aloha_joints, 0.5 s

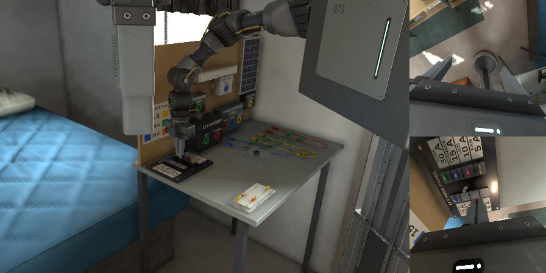R joints 61 74 -109 83 -43 -3 63, 341 -604 881, -1 0 -100, -60 80 1, 4. L joints 137 23 -133 84 -74 44 141, 564 290 1371, 0 0 -100, 0 -100 0, 110. Torso joints 927. Base. Camera 581 582 1453, -25 -89 -38, -97 25 5
[2.389, 0.402, -2.329, 1.471, -1.296, 0.768, 2.456, 1.00, 1.065, 1.284, -1.895, 1.457, -0.756, -0.051, 1.105, 0.03, 0.927, 0.000, 0.000, 0.000]

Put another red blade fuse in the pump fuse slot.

[2.389, 0.402, -2.329, 1.472, -1.296, 0.768, 2.456, 1.00, 1.003, 1.180, -1.896, 1.208, -0.702, 0.069, 1.030, 0.00, 0.927, 0.000, 0.000, 0.000]
